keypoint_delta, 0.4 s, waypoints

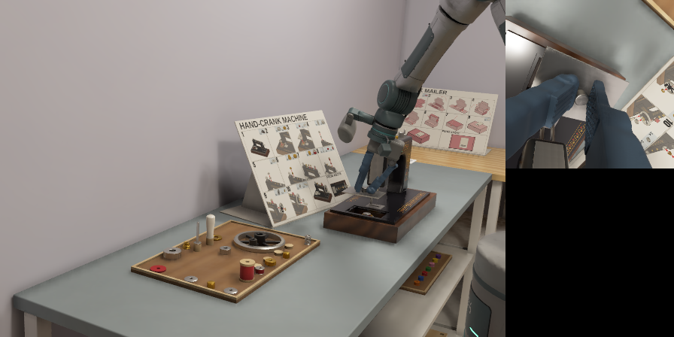R 301 395 1532, -25 96 11, -92 -27 28, 14. Base. Camera 521, 1 23 97, 100 -5 0

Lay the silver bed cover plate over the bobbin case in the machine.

R513539510498498503506501501 B500500500
